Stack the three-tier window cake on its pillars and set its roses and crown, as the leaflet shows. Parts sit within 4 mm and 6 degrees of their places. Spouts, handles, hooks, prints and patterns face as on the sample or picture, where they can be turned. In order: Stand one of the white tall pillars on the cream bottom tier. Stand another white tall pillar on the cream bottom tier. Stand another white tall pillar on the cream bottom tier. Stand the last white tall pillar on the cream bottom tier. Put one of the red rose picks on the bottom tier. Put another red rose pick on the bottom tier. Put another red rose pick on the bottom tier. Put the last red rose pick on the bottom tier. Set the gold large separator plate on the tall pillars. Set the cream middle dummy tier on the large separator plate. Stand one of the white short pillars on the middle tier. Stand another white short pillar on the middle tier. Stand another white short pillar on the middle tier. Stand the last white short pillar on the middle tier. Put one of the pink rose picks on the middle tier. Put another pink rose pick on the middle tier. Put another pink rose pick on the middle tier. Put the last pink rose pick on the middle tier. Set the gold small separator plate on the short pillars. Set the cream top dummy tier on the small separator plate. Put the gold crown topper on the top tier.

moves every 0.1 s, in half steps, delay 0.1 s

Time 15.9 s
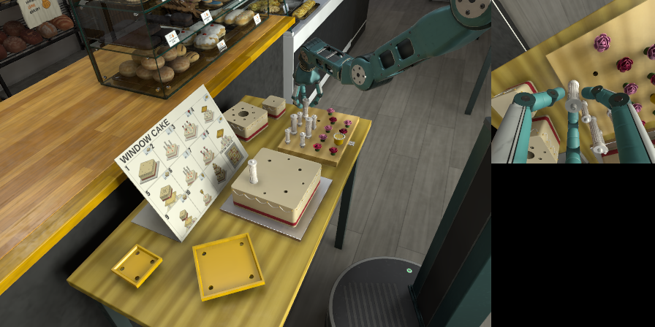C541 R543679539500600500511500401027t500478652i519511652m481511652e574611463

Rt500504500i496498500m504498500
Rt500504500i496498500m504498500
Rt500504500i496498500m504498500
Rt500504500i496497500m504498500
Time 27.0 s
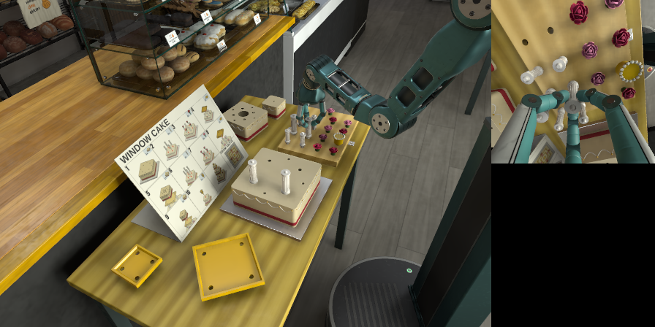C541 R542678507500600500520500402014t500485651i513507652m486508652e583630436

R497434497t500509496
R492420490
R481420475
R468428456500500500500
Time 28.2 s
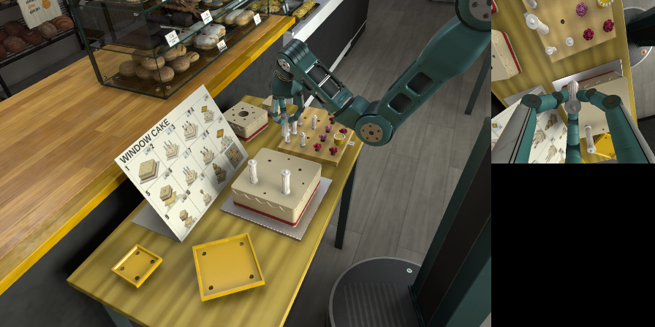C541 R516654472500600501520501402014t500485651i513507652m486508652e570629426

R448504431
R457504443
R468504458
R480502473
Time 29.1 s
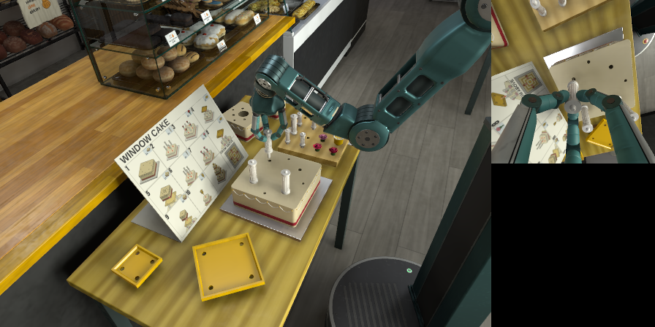C541 R505655458500600500520500402014t500485651i513507652m486508652e564627421

Ri488492493m511492493
Ri488492493m511492493
Ri488492494m511492494
Ri488492494m511492494
R502504499i488492493m511492494
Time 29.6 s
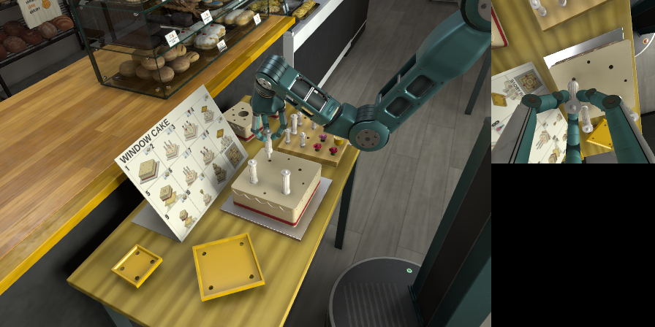C541 R505655458500600500520500402014t500485651i513507652m486508651e564627421

R502510499i488492493m511491494
R501516497499500503500i488492493m511491494
R501518497i488492493m511491493
R502520499i488492493m511491493
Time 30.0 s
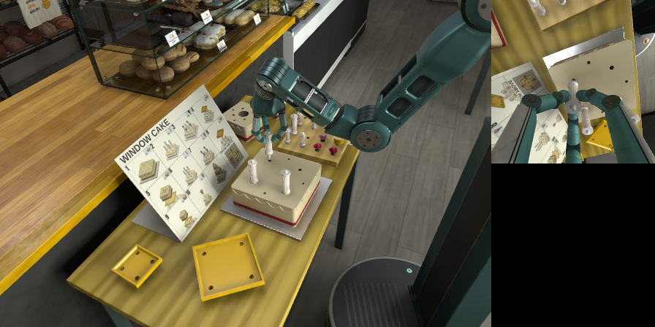C541 R506657458499600499520500402014t500485651i513507652m486508652e566628421

R501524502i488492493m511491493
R500528500i488492493m511491493
R500528500i488492493m511491493
R500520500i488492493m511491493
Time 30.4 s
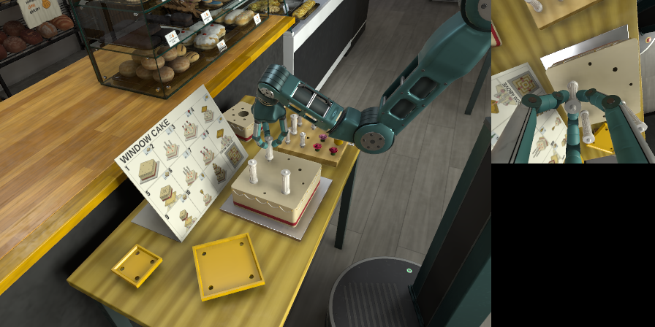C541 R506663458499600499520500402014t500485651i513507652m486508652e568629420

R500510500i488492493m511491493
Ri488492493m511491494
Ri489492493m511491494
Ri489492493m511491493
Ri489492493m511491493
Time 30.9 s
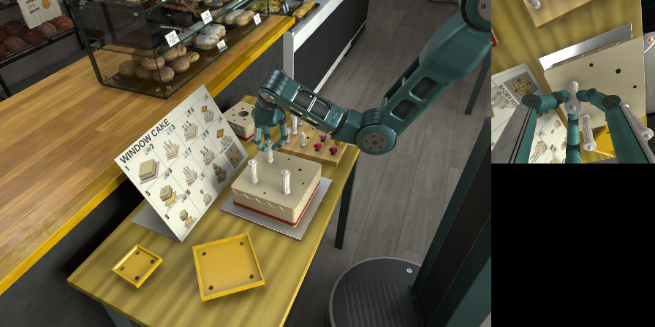C541 R506664458499600500520500402014t500485651i513507652m486508652e568629420

Ri489492493m511491493
Ri489492493m511491493
Ri489492493m511491493
Rt500505498i494496497m506495497
Rt500499500i499500500m500500501
Ri501500500m499500500
Rt500498500i501501500m499501500
Rt500498500i502501500m498501499
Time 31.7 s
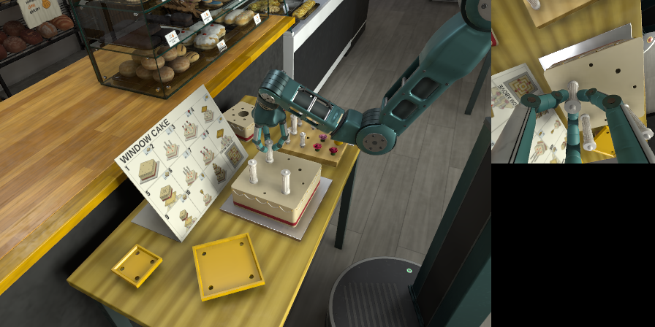C541 R506664458499600500520500402018t500482652i514508652m485509652e568629420

Rt500497500i502501500
Rt500495500i506503500m495503500
hold
Rt500497500
hold
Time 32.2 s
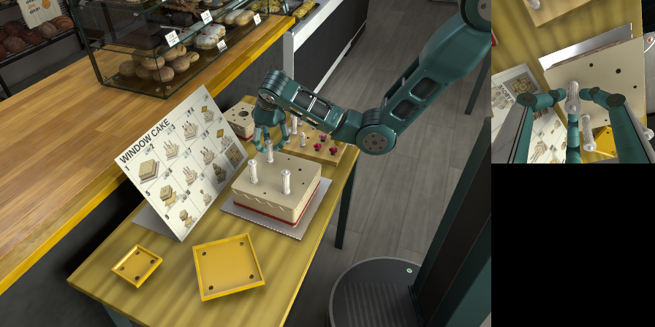C541 R506665458499600500520500402028t500478652i519511652m480511652e569629420

R500494500t500499500i501501500
R500482500
R498466501
R498452501
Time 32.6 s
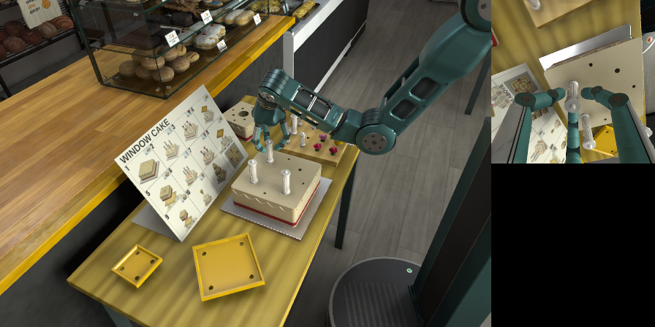C541 R506661458499600500520500402031t500476652i521512652m479512652e567629421

R503442508t500498500i501501500m499501500
R509440518
R518450540
R530468568
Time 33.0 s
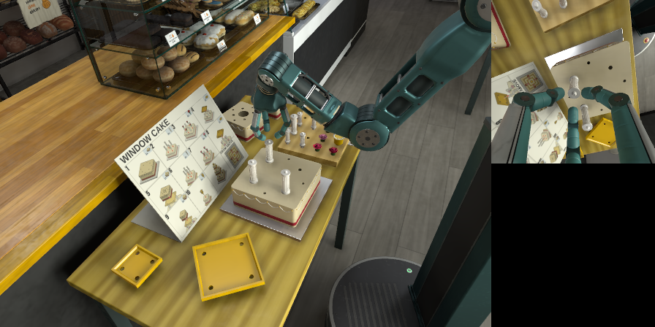C541 R507649462499600500520500402033t500475652i521512652m478512652e564626424

R538488589
R543504597501500497500
R543516599
R543522599
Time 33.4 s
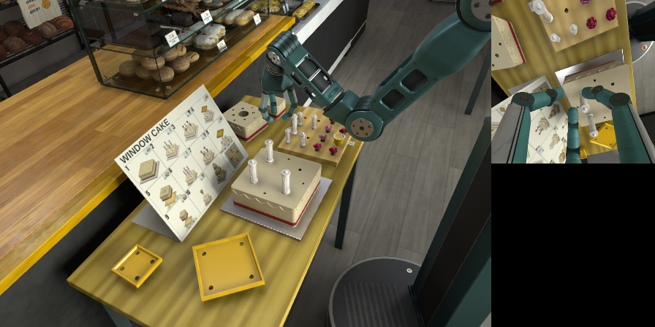C541 R515649479500600500520500402034t500474652i522512652m478513652e566625433

R543528597
R542534595
R541542592
R539552586
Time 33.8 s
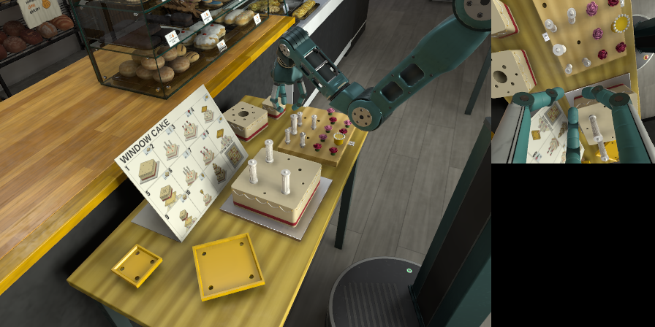C541 R525656502500600499520499402034t500474652i522512652m478513652e571624441

R531560570
R521568548
R511568524
R505566509
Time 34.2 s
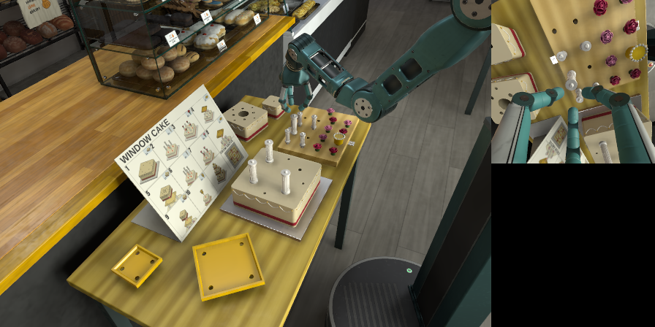C541 R530668513500600499520499402034t500474652i522512652m478513652e573623445

R501554502
R499538498
R497520499
R499508498
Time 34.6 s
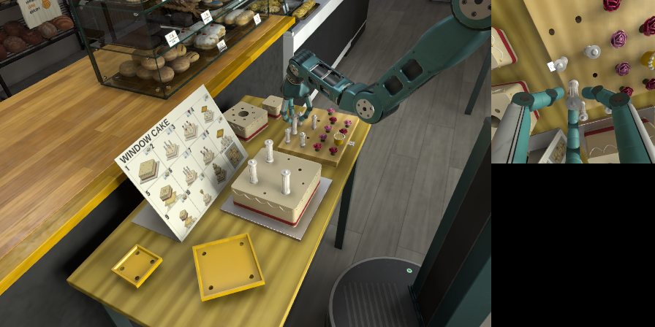C541 R530678513500600500520500402034t500474652i522513652m478513652e574624444

hold
hold
R500500500
hold
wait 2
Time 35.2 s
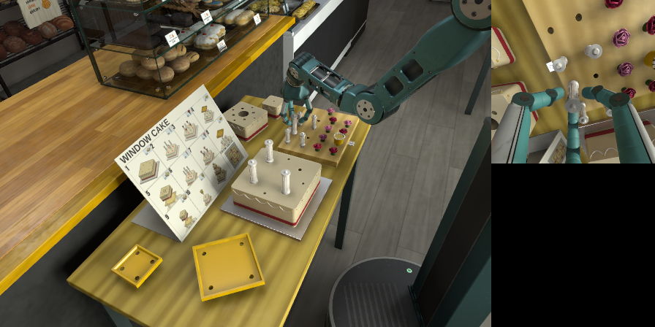C541 R530679513500600500520500402034t500474652i522513652m478513652e574624444

Rt500504500i496498500m504498500
hold
Ri496498500
Rt500504500i496498500m504498500
Ri496498500m504498500
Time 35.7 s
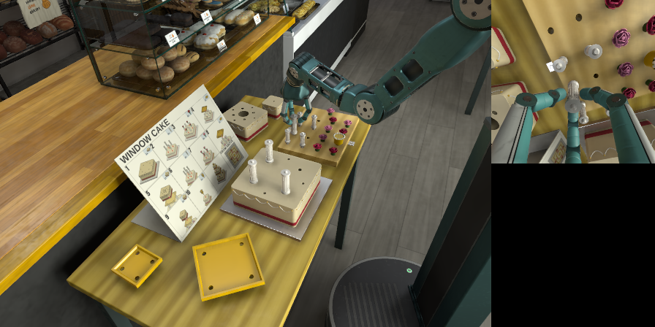C541 R530679513500600500520500402025t500479652i518510652m482510652e574624444

Rt500504500i496498500m504498500
Rt500504501i496498500m504498500
Ri496498500m504498500
Rt500499500i499500500m501500500
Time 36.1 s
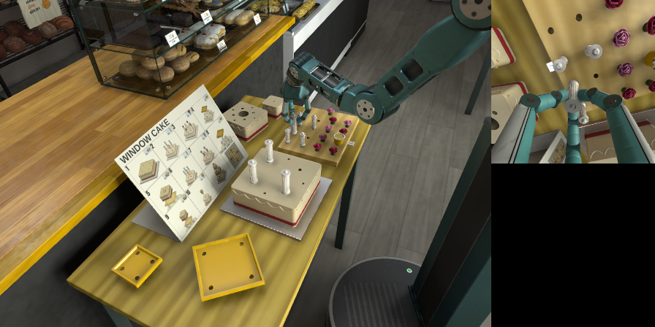C541 R530679513500600500520500402017t500483653i514508653m486508653e574624444

Rt500503498i494497497m505497497
Rt500508496i489494494m510494494
Rt500511495i486492492m513492492
R500486500
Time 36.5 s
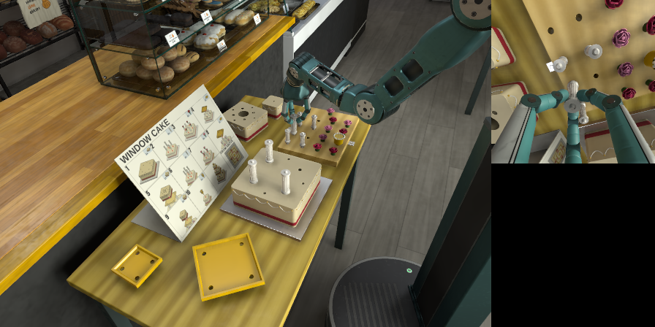C541 R530679513500600500520500402014t500483652i513507652m487508652e574624444

R500460500i488493493
R500434494
R500422481500498500500
R498424458
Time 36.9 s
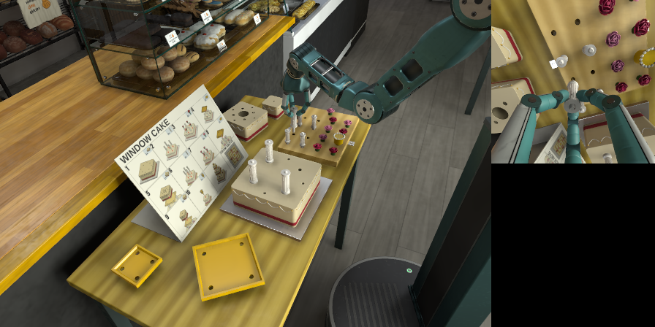C541 R530667511500600500520501402014t500484652i513507652m487508652e574624443

R497434431499496498500
R497450408
R495464396499496498500
R496478391498496501500
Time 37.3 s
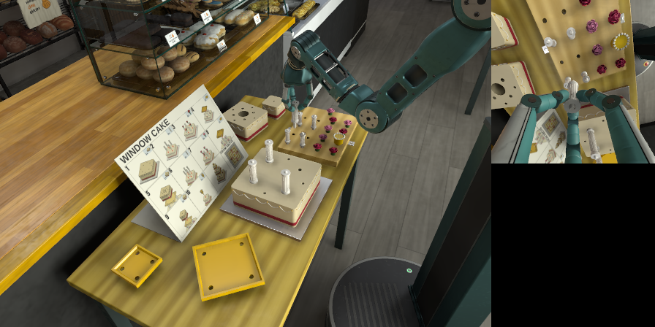C541 R529656494500600501523501403014t500484652i513507652m487508652e575628435

R497488389498496501500
R497494389
R495498389497496499500
R496502391
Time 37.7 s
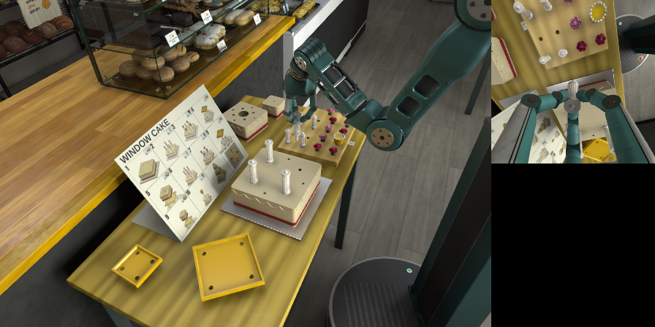C541 R528654471500600501525501403014t500484652i513507652m487508652e579632423

R496506393499496498500
R496506404
R497504420498498501500
R498504441498498501500
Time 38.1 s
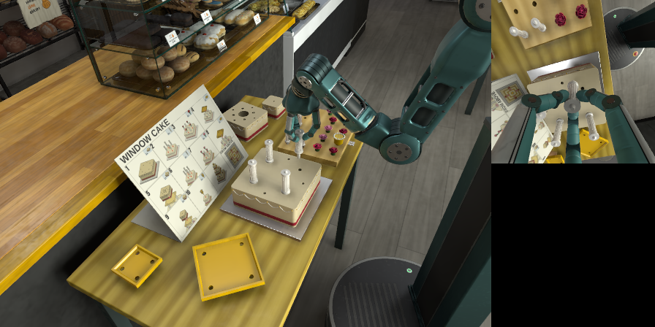C541 R528655450499600501527501404014t500484652i513507652m487508652e584635415

R499502462
R499502479
Rt500510495m511492494
hold
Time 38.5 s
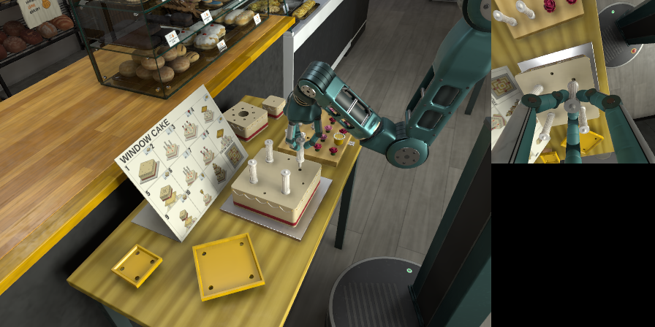C541 R528655446500600501528501404014t500484652i513507652m487508652e585635413

hold
hold
hold
R499506498
R499512498502500499500i488492493m511492493
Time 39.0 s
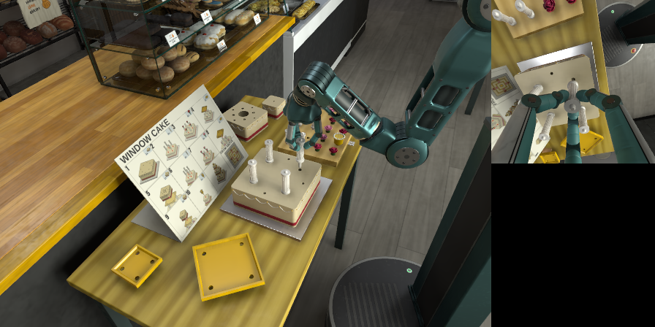C541 R528655446500600500528500404014t500484652i513507652m487508652e585635413

R499516498i488492493m511492493
R502518499i488492493m511492493
R502524499i488492493m511492494
R500526500i488492493m511492494
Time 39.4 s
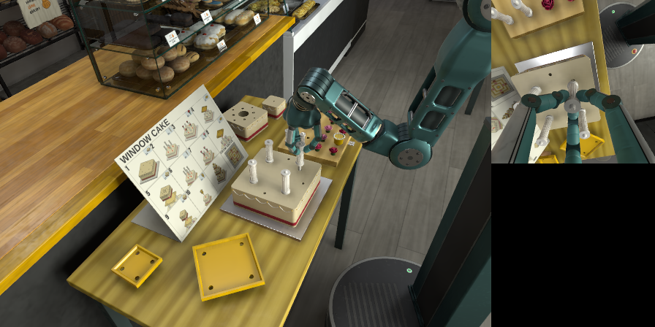C541 R528659446500600501528501404014t500484652i513507652m487508652e587635413

R500528500i488492493m511492494
R500526500i488492493m511492494
R500516500i488492493m511492494
Ri488492493m511492494
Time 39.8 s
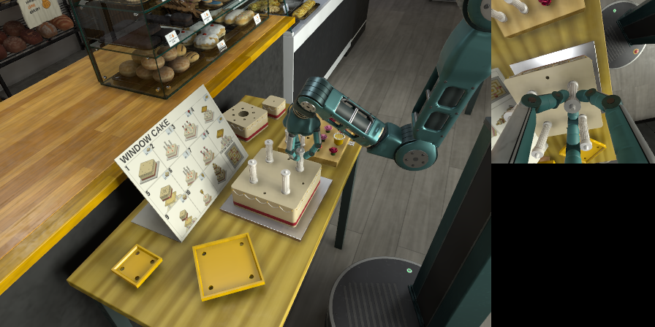C541 R528664446500600501528501404014t500484652i513507652m487508652e589636412

Ri488492493m511492494
Ri488492493m511492494
Ri488492493m511492494
Ri488492493m511492494
Ri489492493m511492494
Ri489492493m511492494
Rt500507496i491494495m508494495
Rt500502499i497498499m503498499
Rt500499500i501500500m499500500
Rt500499500i501501500m499501500
R500502500t500498500i502501500m498501500
Rt500498500i502501500m498501500
Rt500494500i506504500m495503500
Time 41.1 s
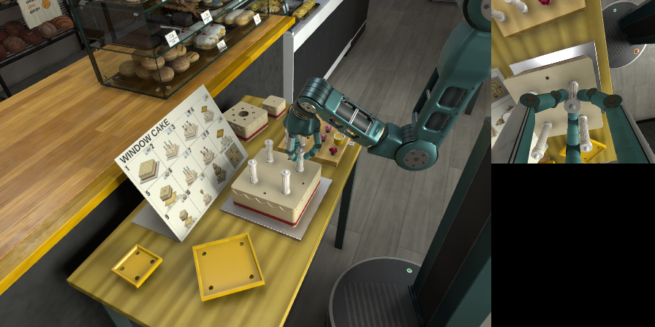C541 R528665446500600501528501404019t500481652i515509652m485509652e590636412

Rt500495500m495503500
hold
hold
R500498500
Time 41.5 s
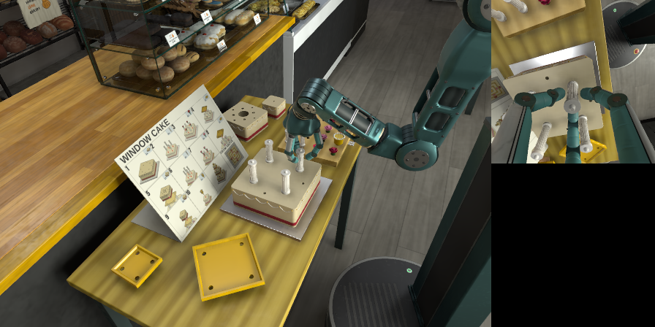C541 R528665446500600501528501404030t500476652i520512652m480512652e590636412

R500488500
R500474500
R500458500
R501448502t500497500i503502500m497502500
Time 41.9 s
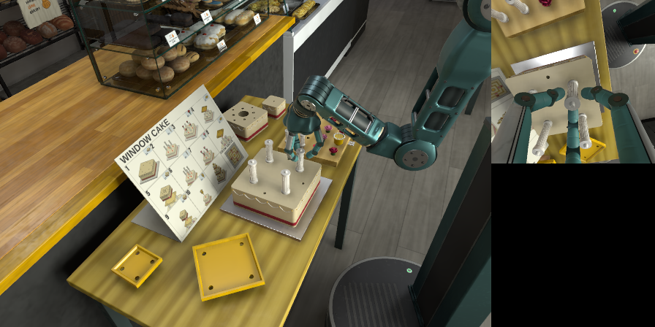C541 R528661446500600501528501404031t500476652i520512652m480512652e587635413

R507446513500506500500
R514452527500512500500
R525470553500518500500
R538488578500522500500
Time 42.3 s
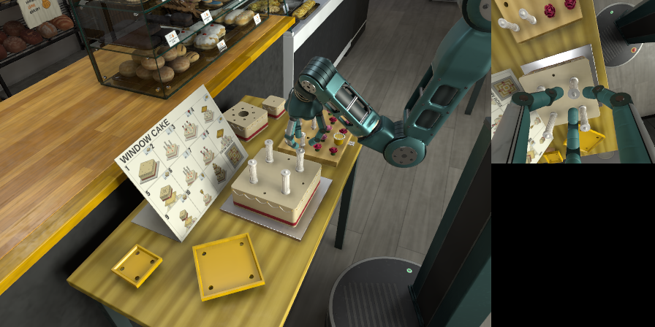C541 R529650449500600501522501403037t500473652i523513652m477513652e582634416

R545504592499524498500
R546514594500526500500
R546522594500526500500
R545526592502526499500
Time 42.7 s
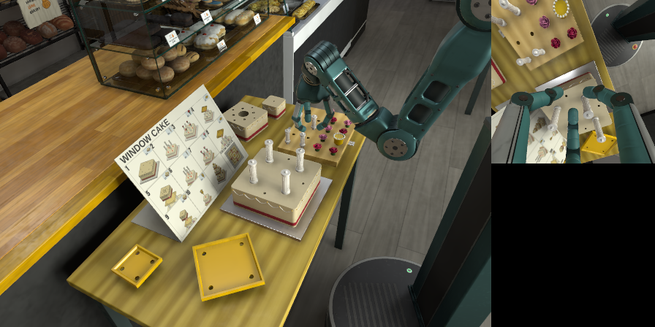C541 R539652468500600500505500400037t500473652i523514652m477513652e584634422

R545528592502526499500
R545530592502526499500
R545534592502526499500
R545536590502526499500
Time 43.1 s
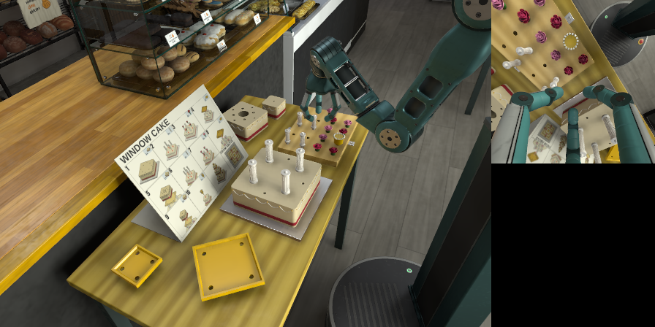C541 R548658488500600500486500401037t500473652i523514652m477513652e584633429

R545536590502526499500
R544538588500526500500
R541544587501526502500
R541548585503526501500
